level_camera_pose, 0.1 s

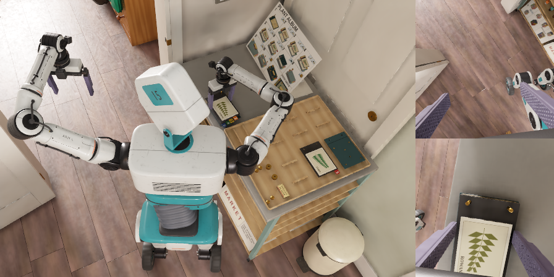R 125 1438 1091, 0 100 0, 87 0 50, 102. L -481 1163 917, 0 100 0, 100 0 -2, 128. Base. Camera 1476, 4 85 52, 100 -4 0
R531859523500600500587500550102 L380791479500600500600500498128 B500500500

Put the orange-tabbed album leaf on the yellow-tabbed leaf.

hold
